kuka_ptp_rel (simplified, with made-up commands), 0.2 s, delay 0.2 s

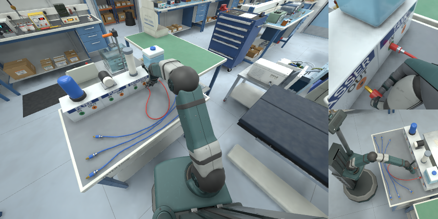R joints -15 41 79 34 78, 714 218 48, 7 63 -77, 61 -64 -46, 2, tips 18 35 124, 16 60 125, 7 45 63. Torso joints 537. Base. Camera 14 164 632, 61 -7 -79, -11 -99 0

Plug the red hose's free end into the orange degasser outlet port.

PTP_REL {A1 -0.12, A2 0.79, A3 -1.31, A4 0.55, A5 0.11}
GRIP(0.0)
